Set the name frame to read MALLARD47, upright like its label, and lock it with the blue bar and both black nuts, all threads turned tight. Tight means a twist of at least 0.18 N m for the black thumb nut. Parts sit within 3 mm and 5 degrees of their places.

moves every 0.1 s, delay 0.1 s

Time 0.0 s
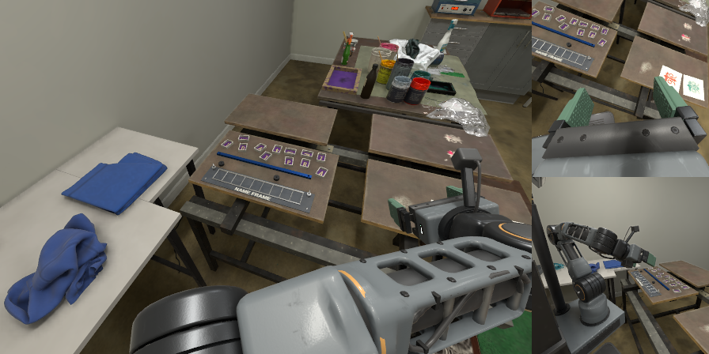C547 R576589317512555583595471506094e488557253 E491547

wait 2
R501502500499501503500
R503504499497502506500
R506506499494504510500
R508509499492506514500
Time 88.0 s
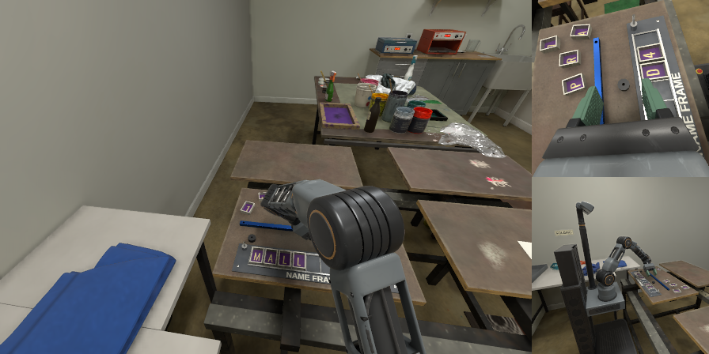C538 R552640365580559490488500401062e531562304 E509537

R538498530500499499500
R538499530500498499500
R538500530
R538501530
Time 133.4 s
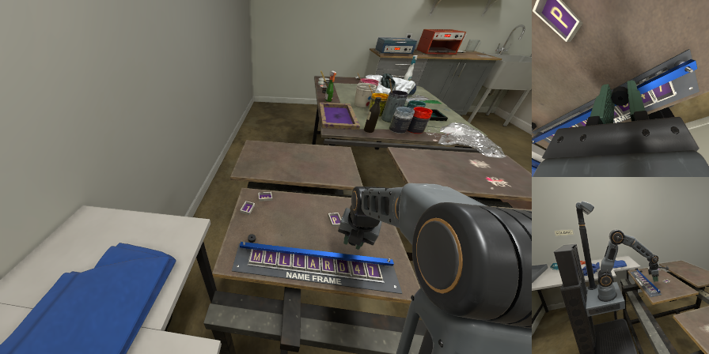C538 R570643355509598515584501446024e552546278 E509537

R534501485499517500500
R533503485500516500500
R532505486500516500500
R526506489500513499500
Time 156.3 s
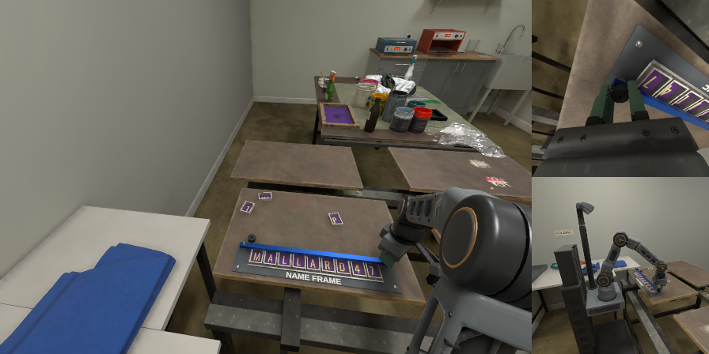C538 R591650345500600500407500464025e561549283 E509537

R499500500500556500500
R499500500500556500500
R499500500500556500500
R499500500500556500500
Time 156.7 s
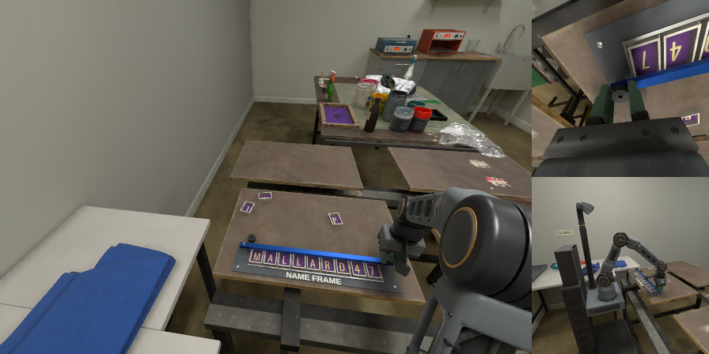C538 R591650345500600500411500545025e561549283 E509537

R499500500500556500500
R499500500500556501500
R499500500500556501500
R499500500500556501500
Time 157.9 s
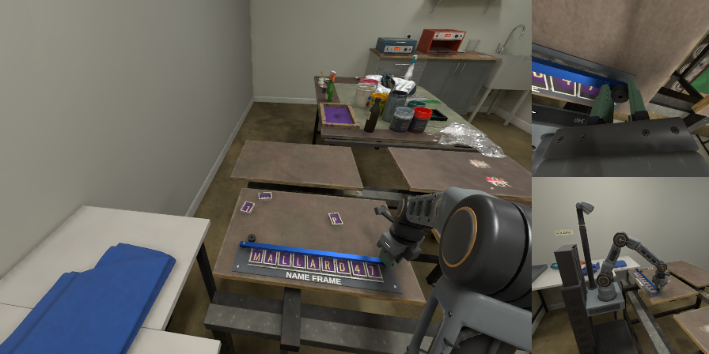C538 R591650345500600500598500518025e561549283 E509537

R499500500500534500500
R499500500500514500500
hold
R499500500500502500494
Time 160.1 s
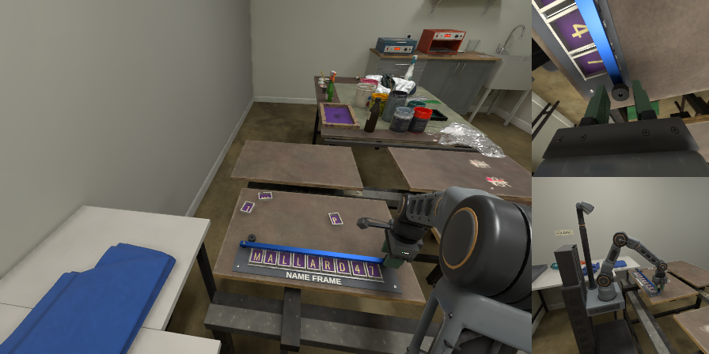C538 R591648345500600500506500600037e561549283 E509537

R501498500500445500500
R500498500500445500500
R500498500500446500500
R500499500500446500500
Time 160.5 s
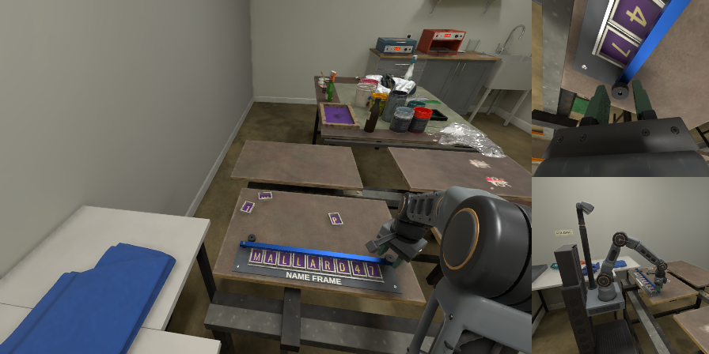C538 R591648345500600500432500573037e560549282 E509537

R500499500500446500500
R500498500500446500500
R500498500500446500500
R500498500500446500500
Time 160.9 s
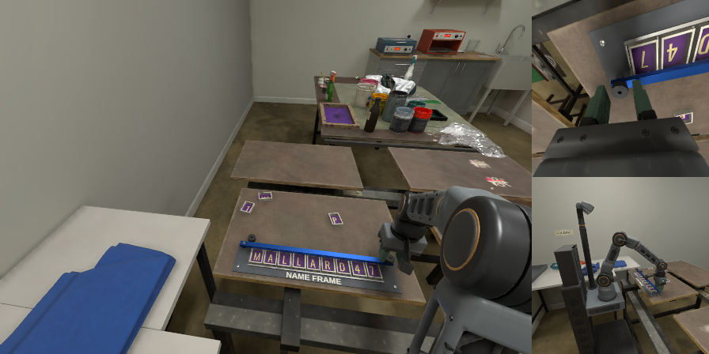C538 R591647345500600500400500501037e560549282 E509537

R500499500500446500500
R500499500500446500500
R500499500500446500500
R500498500500445500500
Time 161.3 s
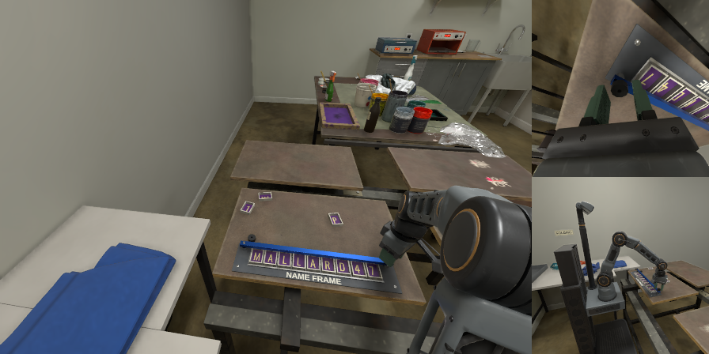C538 R591646345500600500430500429037e560549282 E509537

R500498500500445500500
R499498501500449500503
R491497502500465500500
R482496504500480499500
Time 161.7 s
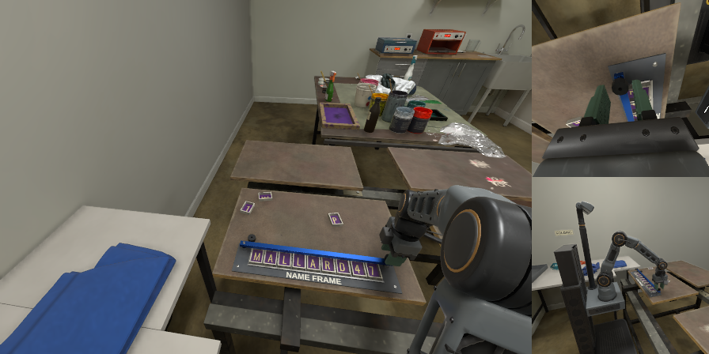C538 R589645345501600500492500400039e559548281 E509537

R470495507500485498500
R462495509500483497500
R458495509500481496500
R458496510501481497500
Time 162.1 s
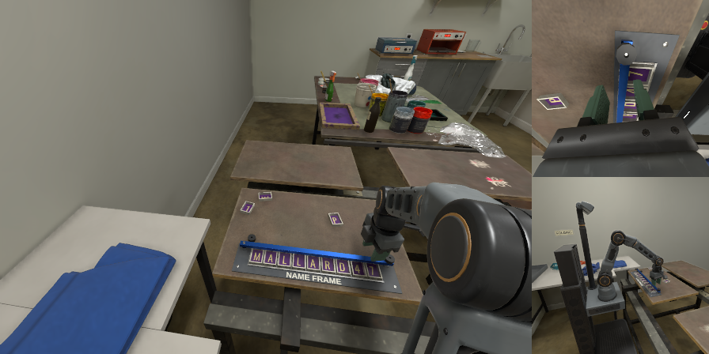C538 R574643349505600500518500402040e553547280 E509537

R459497510501482497500
R458498510501481497500
R458499510501481497500
R458499511502481498500
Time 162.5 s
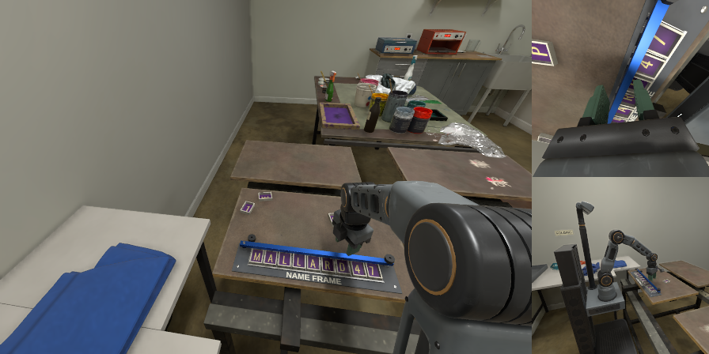C538 R556642353510599504545499411040e547547280 E509537

R458500511502481498500
R458501510502481498500
R458502510502481498500
R458503511502482498500
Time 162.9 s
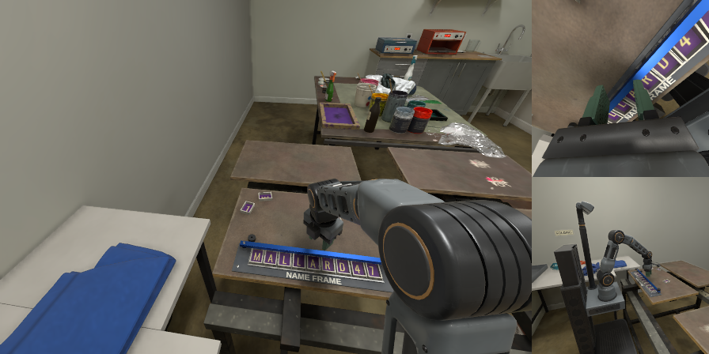C538 R538643358511599510568499427040e542547282 E509537

R458505511503481498500
R458505511503481498500
R457506510503481499500
R457506511503481499500
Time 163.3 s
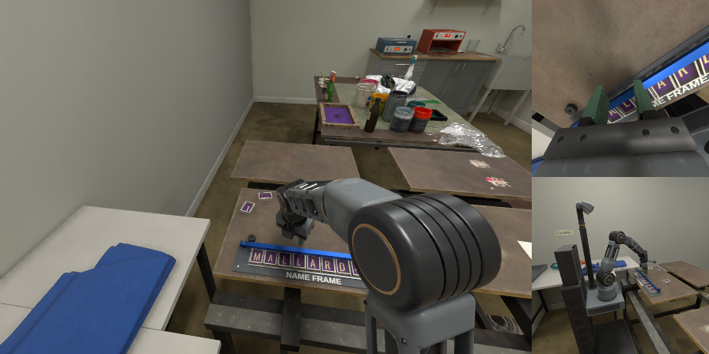C538 R519645363511598517586499449040e535550286 E509537

R458507511503481499500
R458509511503481499500
R457510510503481500500
R458510510503482500500
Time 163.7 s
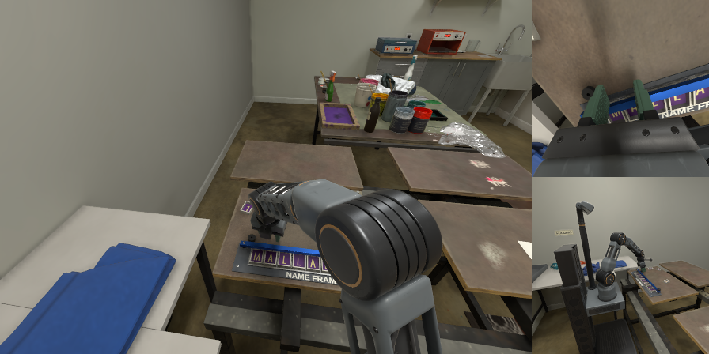C538 R501649367507597524597499476040e528554291 E509537

R466508508503485500500
R476507506502489500500
R488504503
R496502501
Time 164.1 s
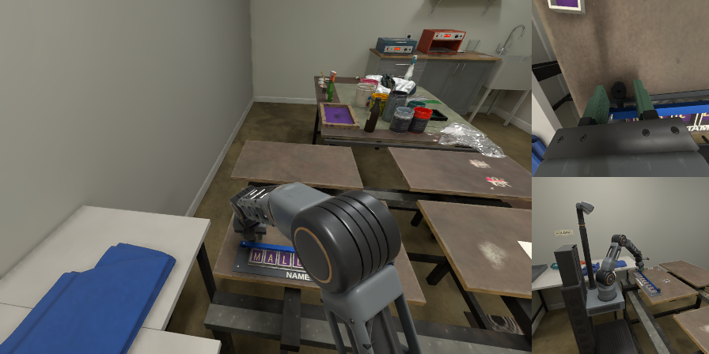C538 R490652370503596527600499492040e523558294 E509537

R500499500501500501500
hold
R500500500500500500500
hold
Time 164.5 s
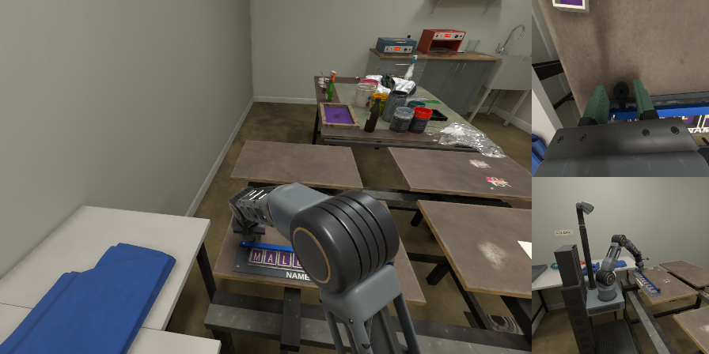C538 R489652370502596528600500492040e523558294 E509537

R500500500
hold
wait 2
R500503500
R500506501
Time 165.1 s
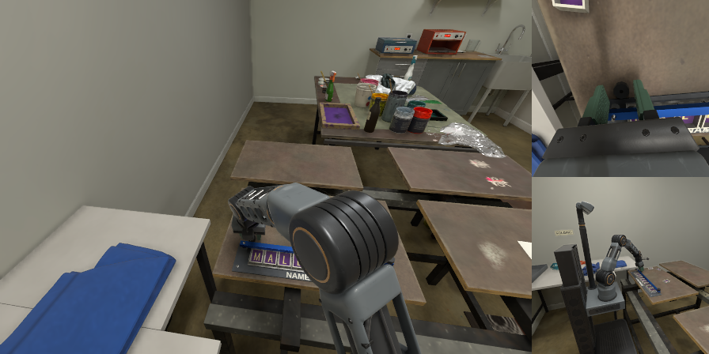C538 R489652370503596527600500492040e523558294 E509537

R500508501
R501509500
R501509499
R500507500
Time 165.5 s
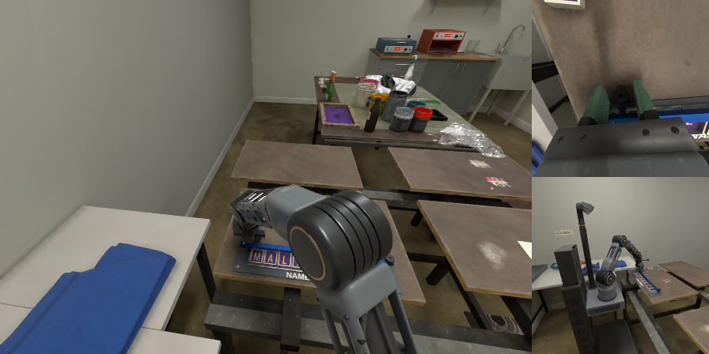C538 R490656370503596527600500492040e522559296 E509537

hold
hold
R500500500501499500495
hold
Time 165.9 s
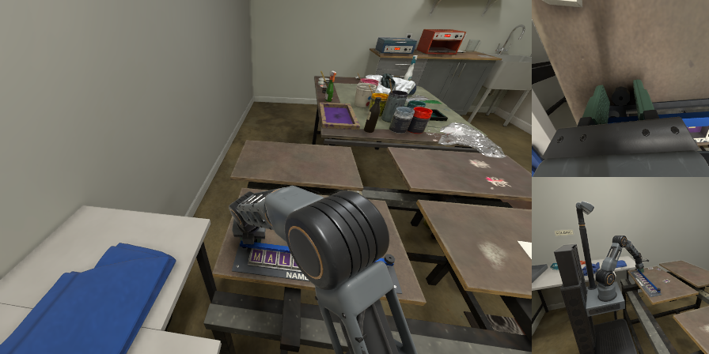C538 R489657370502596528600500493040e522559296 E509537

R500500500500500500500
R501500500500500500495
R501500500
R500499500500500500495
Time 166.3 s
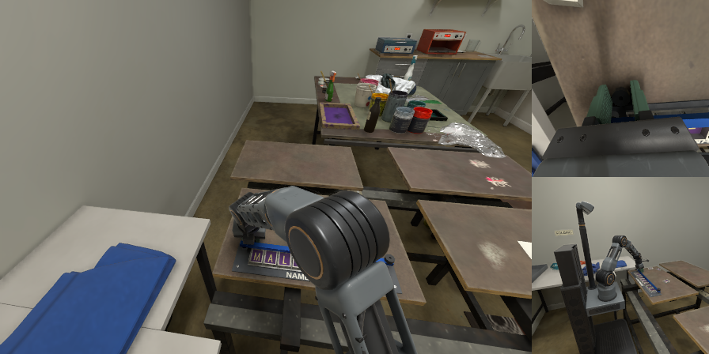C538 R490657370502596528600500493032e522559296 E509537

hold
R500500500500500500495
hold
R500500500500500500495
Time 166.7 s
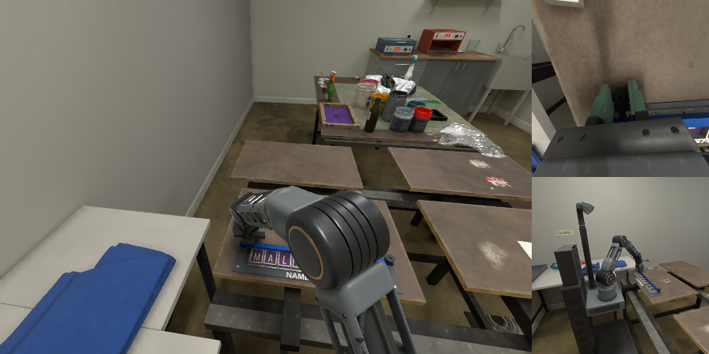C538 R489656370502596528600500493025e522559296 E509537

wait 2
R500496500
R500491500
R500484500
R499481498
R495479491499497500500
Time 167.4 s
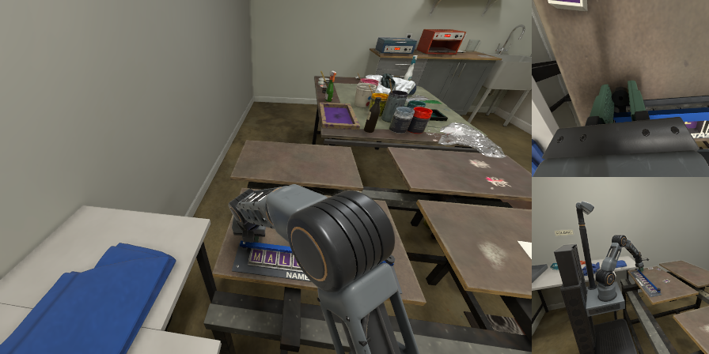C538 R489652370502596528600500493025e523557293 E509537

R490480484499494500500
R488487480500492500500
R488496480500492500500
R492500488
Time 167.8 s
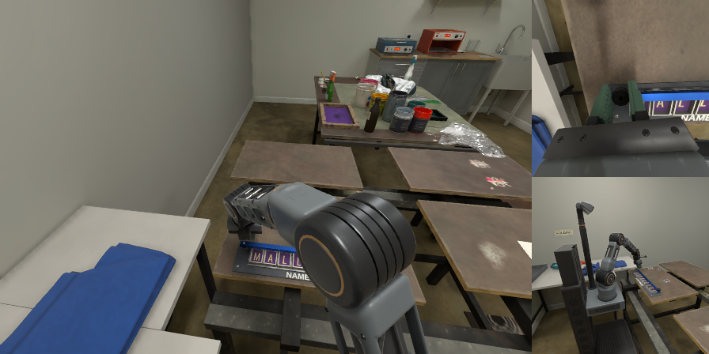C538 R485645363500596528600500502025e524553287 E509537

R497500496
hold
hold
hold
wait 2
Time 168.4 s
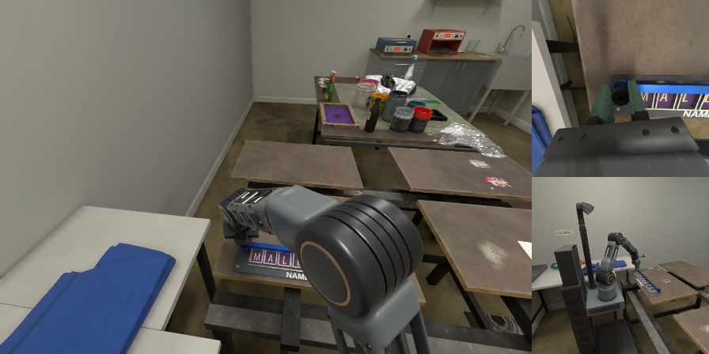C538 R484645361499596528600500504025e524553287 E509537

R500502500
R500503501
R501503501
hold
R500501500
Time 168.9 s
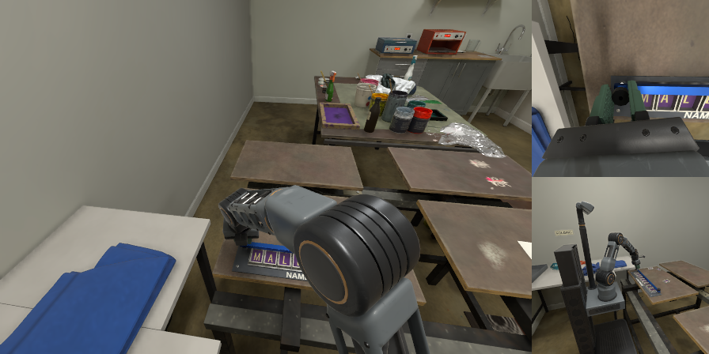C538 R484646361499596528600500504025e524553287 E509537

hold
R500500500
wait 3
R500501500
R500502500
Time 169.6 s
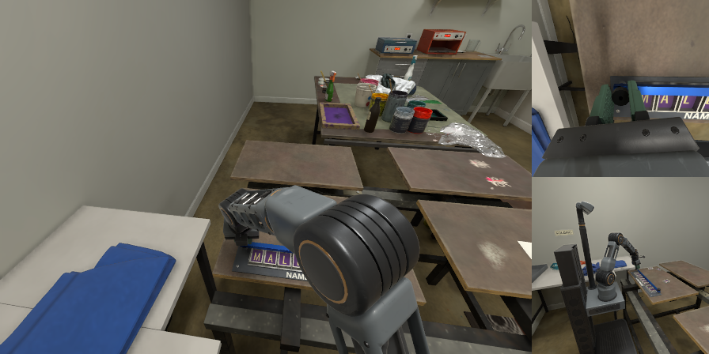C538 R484646362499596528600500504025e523553287 E509537

R500503500
R500503500
R500503500
R500502500
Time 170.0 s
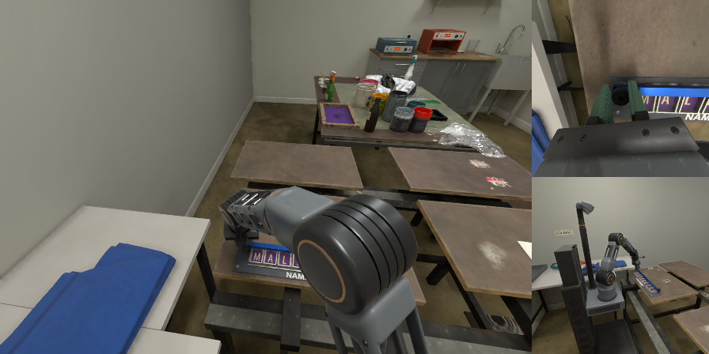C538 R484648362499596528600500504025e523554288 E509537

R501501500
hold
R500500500
hold
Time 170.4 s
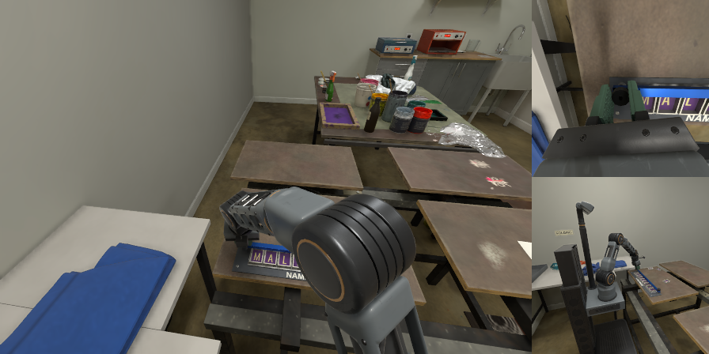C538 R484648361499596528600500504025e523554288 E509537

hold
R500502500
R500503500500500500510
R500502500500500500508
hold
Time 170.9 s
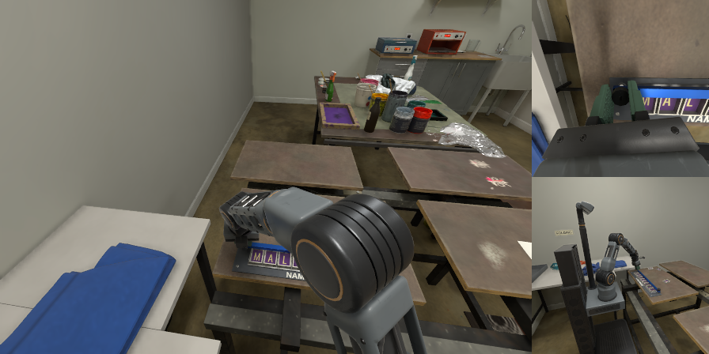C538 R484649361499596528600500504032e523554288 E509537

hold
R500500500500499499500
R500501499495495499500
R500501498490490498500
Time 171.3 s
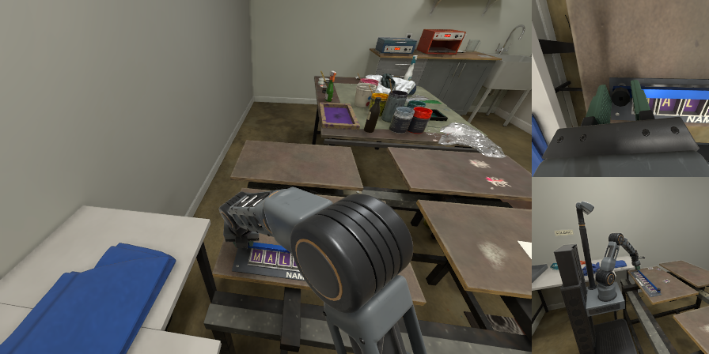C538 R484649361499597525600499507033e523555289 E509537

R500501498488488498500
R499501497488488498500
R500502498488488498500
R501501498488489498500
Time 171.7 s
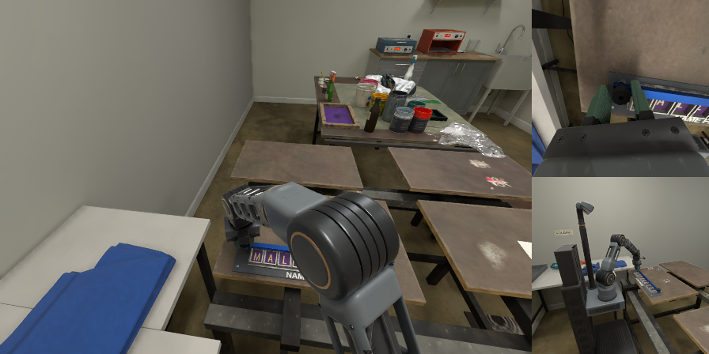C538 R484650360500600507597498525033e522558293 E509537

R501500499492493499500
R500500499
hold
R500500500500500500495
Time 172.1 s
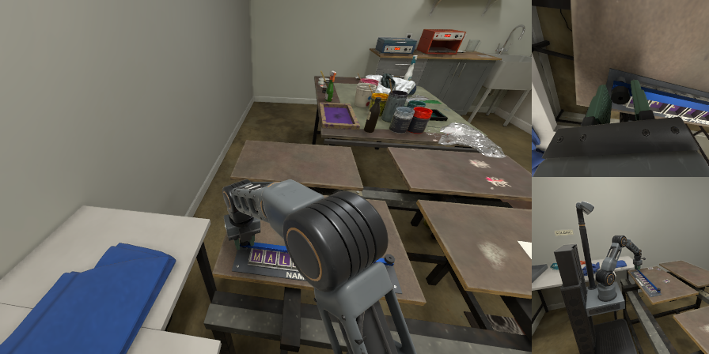C538 R484650360500600500595500532033e521559295 E509537

hold
R500500500
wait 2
R500500500500500500495
hold
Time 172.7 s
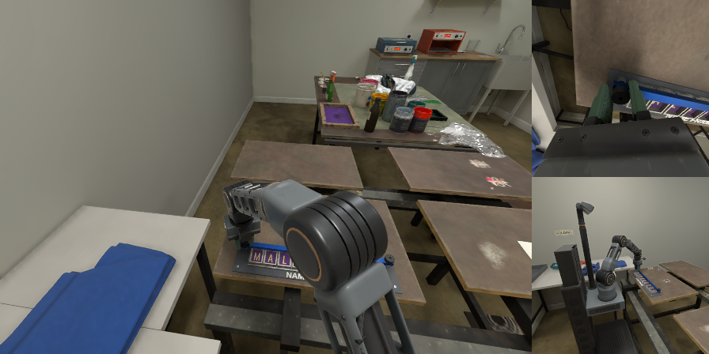C538 R484650360500600500595500531025e521559295 E509537

R500500500500500500495
hold
R500500500500501500495
hold
hold
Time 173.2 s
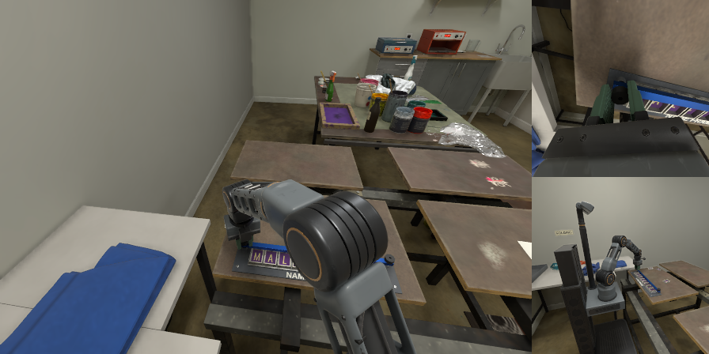C538 R484650360500600500595500531024e521559295 E509537

R500501500500499500504
hold
R500502500
R500502500500504500500
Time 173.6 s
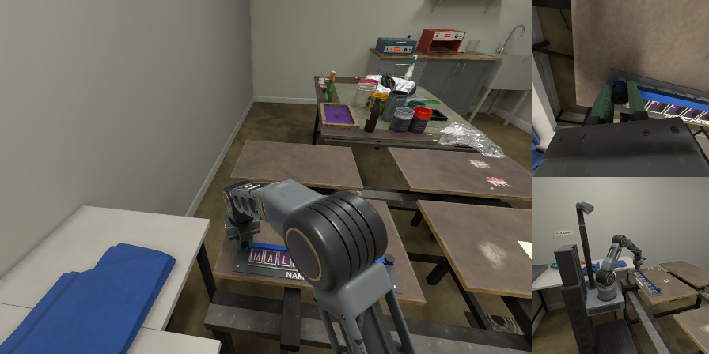C538 R484650360500600500595500531024e521559295 E509537

R500502500500524500500
R500502500500544500500
R500502500501554500500
R500502500500557500500
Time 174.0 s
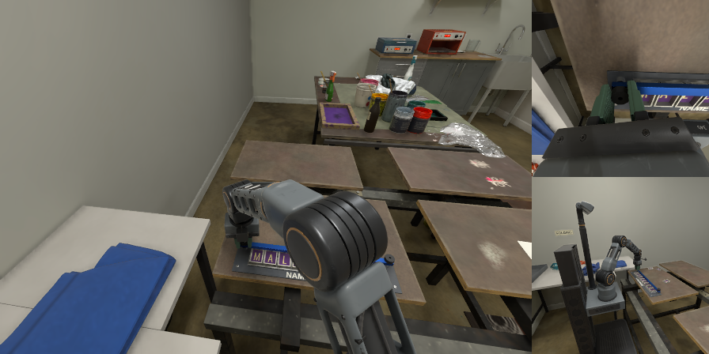C538 R484650360500600500599500489024e521559295 E509537

R500502500500557500500
R500502500500557499500
R500502500500557500500
R500502500500557500500
